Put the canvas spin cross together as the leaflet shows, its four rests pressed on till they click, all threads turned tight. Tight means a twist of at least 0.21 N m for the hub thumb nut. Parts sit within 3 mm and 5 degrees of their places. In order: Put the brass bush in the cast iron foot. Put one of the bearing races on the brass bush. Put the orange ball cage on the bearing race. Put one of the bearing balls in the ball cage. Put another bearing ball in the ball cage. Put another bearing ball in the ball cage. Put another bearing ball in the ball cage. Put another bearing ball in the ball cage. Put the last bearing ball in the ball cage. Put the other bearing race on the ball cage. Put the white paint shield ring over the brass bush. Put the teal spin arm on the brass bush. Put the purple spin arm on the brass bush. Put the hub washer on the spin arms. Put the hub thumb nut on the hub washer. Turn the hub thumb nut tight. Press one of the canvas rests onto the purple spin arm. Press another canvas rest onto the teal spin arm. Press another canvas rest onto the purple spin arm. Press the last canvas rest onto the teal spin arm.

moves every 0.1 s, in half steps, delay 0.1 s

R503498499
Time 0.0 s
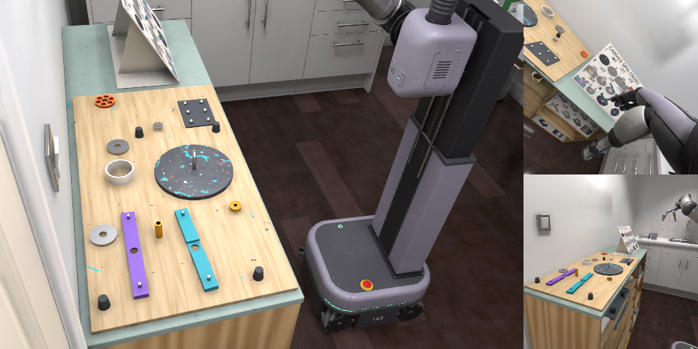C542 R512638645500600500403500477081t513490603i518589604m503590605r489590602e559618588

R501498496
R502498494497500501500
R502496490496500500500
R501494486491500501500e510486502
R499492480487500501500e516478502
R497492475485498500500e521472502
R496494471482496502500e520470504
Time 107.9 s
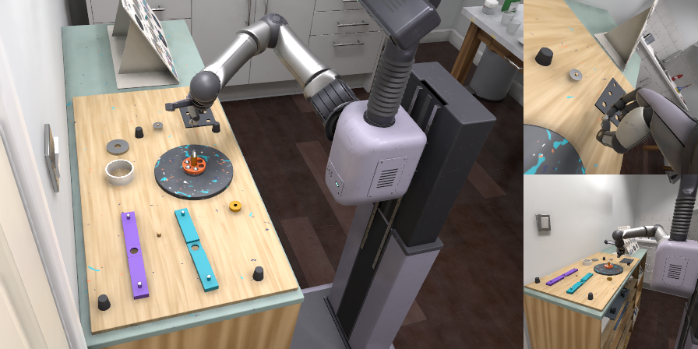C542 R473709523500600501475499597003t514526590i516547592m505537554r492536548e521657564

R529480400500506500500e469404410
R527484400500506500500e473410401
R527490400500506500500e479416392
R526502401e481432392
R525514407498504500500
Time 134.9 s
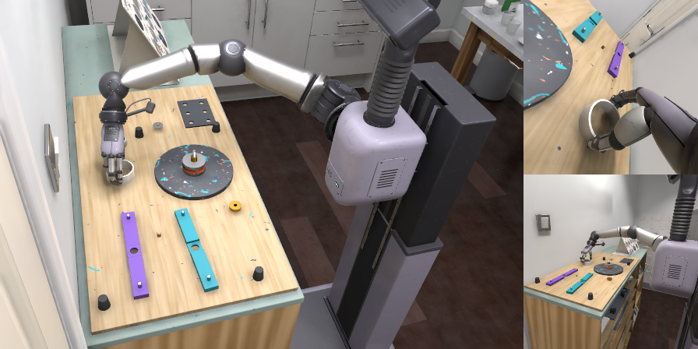C542 R432716481500600500505500400060t512502605i520575605m506575605r492534552e496660530

R504482499r500500498
R508470500
R516464502t501517499r500501498e510486519
R524462504500498500500
R528466503
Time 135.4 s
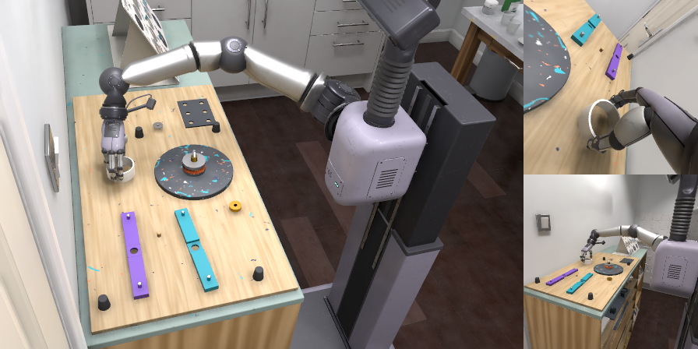C542 R433712481500600500504500400060t512502605i520575605m506575605r492534549e497658531

R533468506500490500500
R538470505500478500500i499492500r500501499
R551468509500458500500
R573462512500436500500
R597456518500420498500
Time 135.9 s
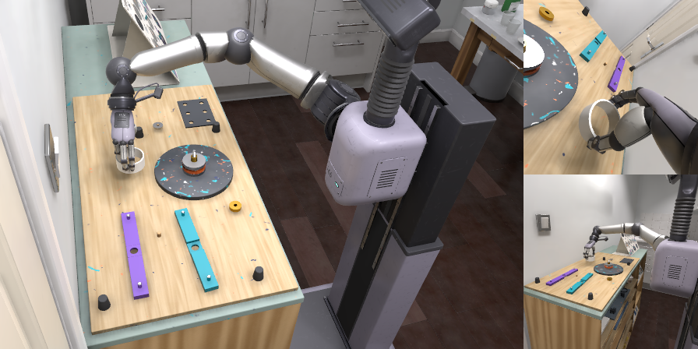C542 R440706482500600500516500401060t512502604i520575605m506575605r492536547e500655536

R616452521500412498500
R626452523500410498500
R626456523500412498500t502516500
R608464521500420498500
R581476516500434498500e512496517
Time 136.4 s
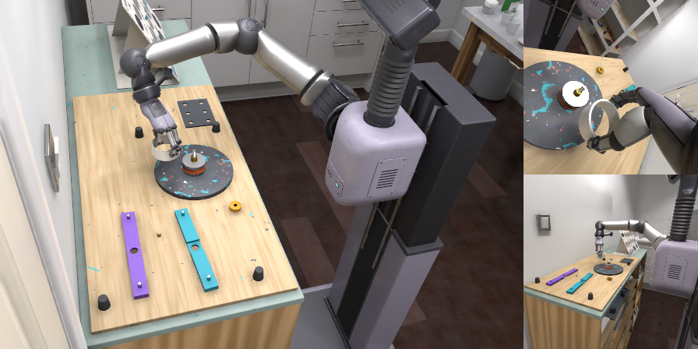C542 R463696487500600500570500428060t512502604i520575605m506575605r492536547e505650543

R557490510500454498500e507504514
R546502507500474498500
R534518504
R522536503
R510546500
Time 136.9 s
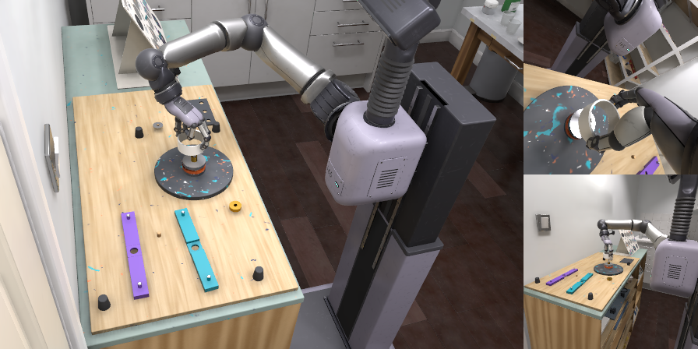C542 R476695489500600500589500454060t513502605i520575605m506575605r492536547e507651547

R504544499
R502534499
R502520499
hold
Rt500517500
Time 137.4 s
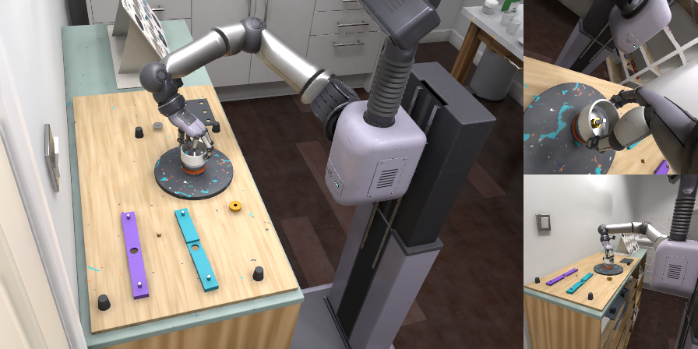C542 R477703490501600500589500454060t513502605i520575605m506575605r492536547e507653548

R502500499
hold
hold
R500504498500500502500
R500508498497500503500
R500512498
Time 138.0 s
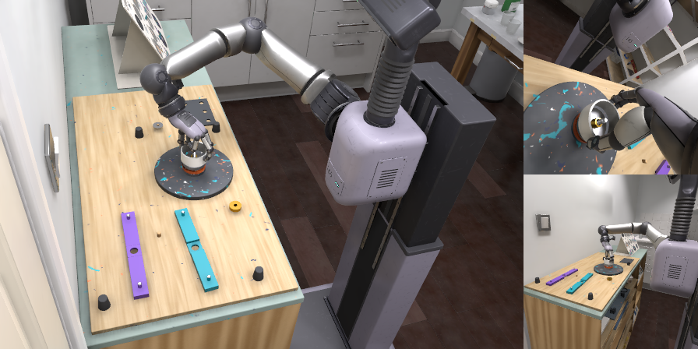C542 R477704490500600500589500454060t513502605i520575605m506575605r492536547e507653548

R500516498
R500526498
R502536499
R502538499
R502532499t499512500i500494500m499494500
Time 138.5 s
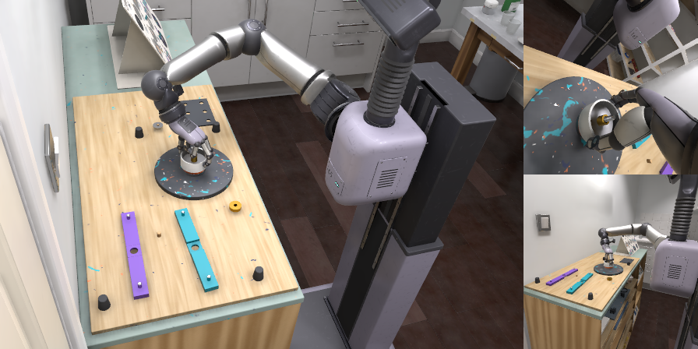C542 R477709490499600499589500454060t513502605i520575605m506575605r492536547e507655548

R502520499t500504500i500498500m500498500
Rt500499500i500501500m500501500
Rt501498500i500502500m500502500
Rt500497500i500503500m500503500
Rt500496500i500504500m500504500
Rt500496500i500506500m500506500r500499504
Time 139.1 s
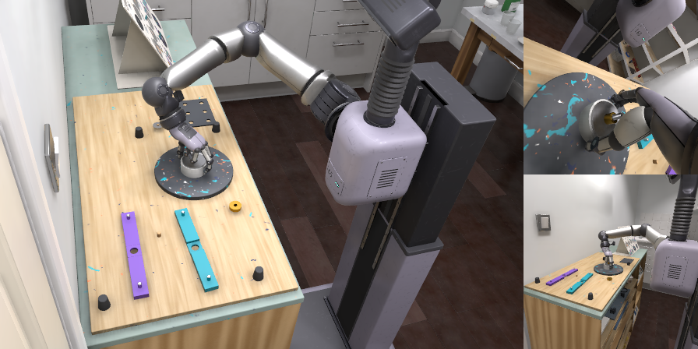C542 R477713490499600499589500454067t513499604i520578605m505578605r492536547e506656548

hold
Rr500499505
R500492498r500499504
R500480498r500499504
R500458498
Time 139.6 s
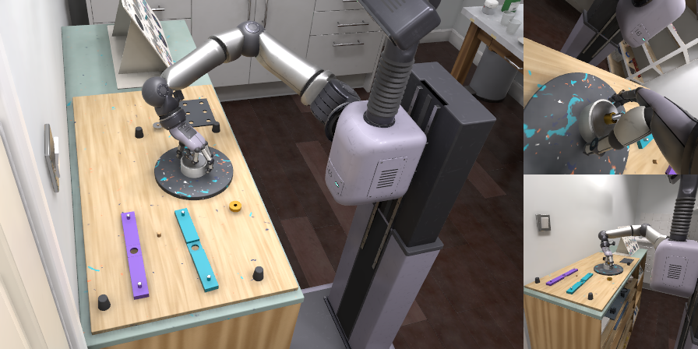C542 R477712490499600499589500454075t513495604i520583605m505583605r492534553e506656548

R502434499
R502416499
R502406499
R502414499
R502432499
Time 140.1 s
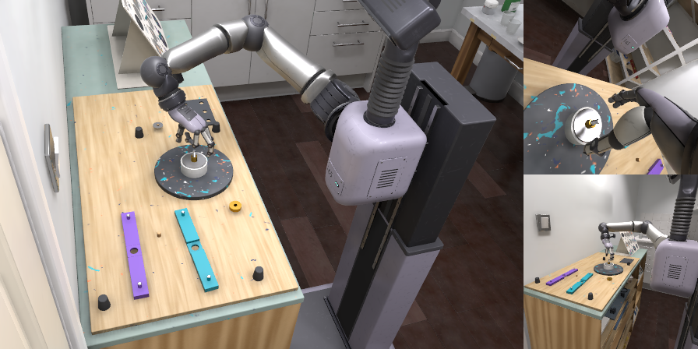C542 R477697489499600499589500454076t513495604i520583605m505583605r492534555e508652548

R502456499
hold
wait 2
R500498498
hold
B500501500
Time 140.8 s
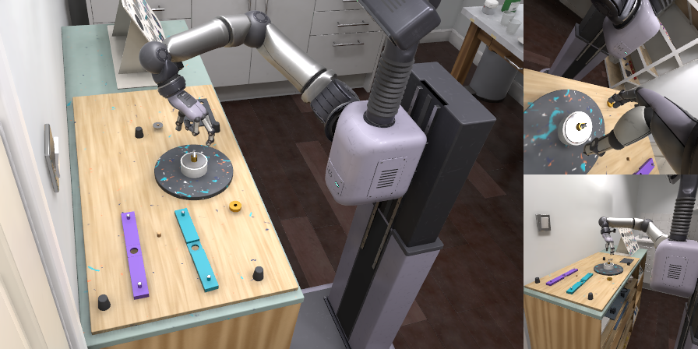C542 R477690490499600499589500454076t513495604i520583605m505583605r492534555e509649547

B499510500
B499525500
B498539500
B497547500
B497547500
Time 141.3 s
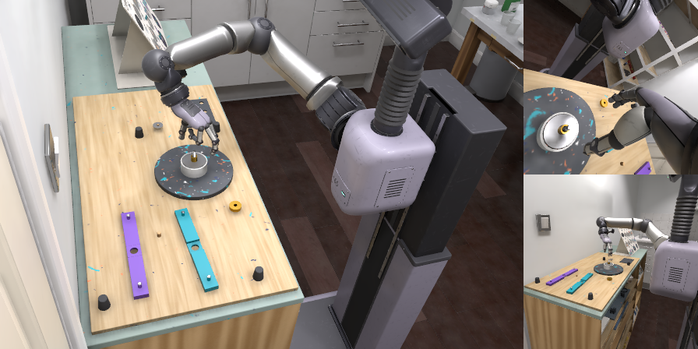C542 R481690478499600499589500454076t513495604i520583605m505583605r492534555e512648538

B498538500
B499522500
hold
hold
hold
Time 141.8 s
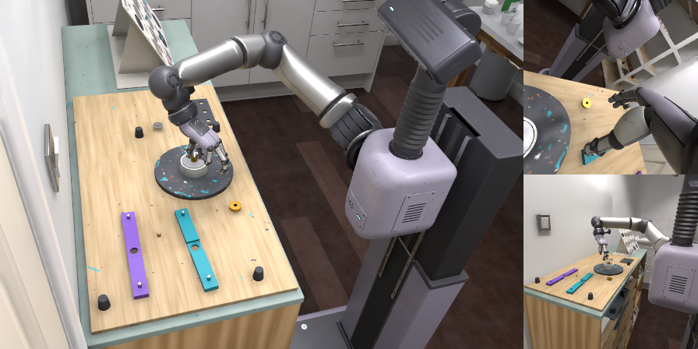C542 R486690465499600499589500454076t513495604i520583605m505583605r492534555e518649523

R503498497
hold
hold
hold
hold
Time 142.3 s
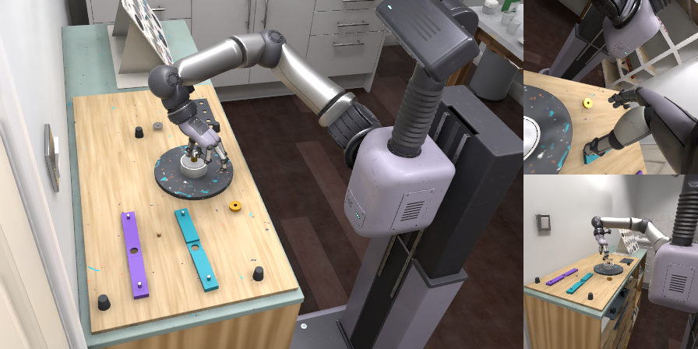C542 R486690466499600499589500454076t513495604i520583605m505583605r492534555e518648524

R502506484500492500500t500509500i500491500m500491500
R502514466500482500500t500513500i500488500m500488500
R502532435502466500500t500512500i500489500m500488500
R502546408502450500500t500511500i500490500m500490500
R504558386502438500500t500511500i499494500r500500499
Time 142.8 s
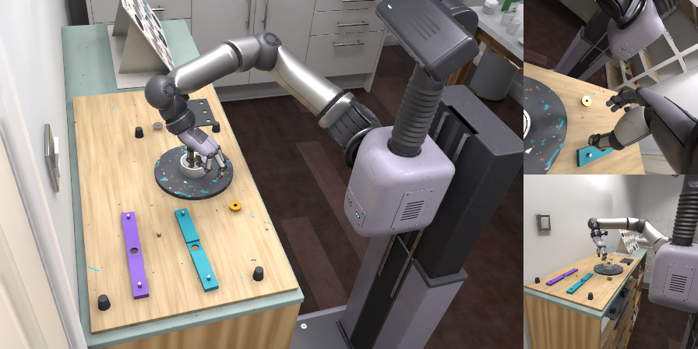C542 R486694460499600499594500466051t513507605i520572605m505571605r492534555e515648519

R504562375500430500500t500502500i500498500m500498500r500500501
R505564371500428500500t500508499i499495499m500495499r499500500
R505564371500430500500t501521495i499488498m500488497r500500498
R504558384500436500500t500505500i500497500m500497500r500500499
R504548402500446500500t500493501i501503501m500504501r500500501
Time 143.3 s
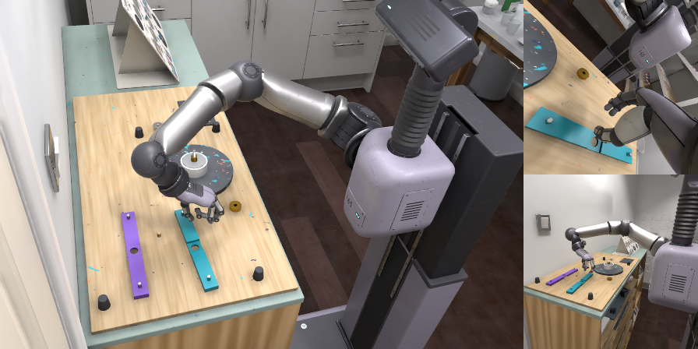C542 R486707434500600500599500515022t513525603i519560604m505560604r491534554e505651490

R505534429500462502500
R505522456500476502500r500500501
R504510476500486502500m500501500
R501504488
hold
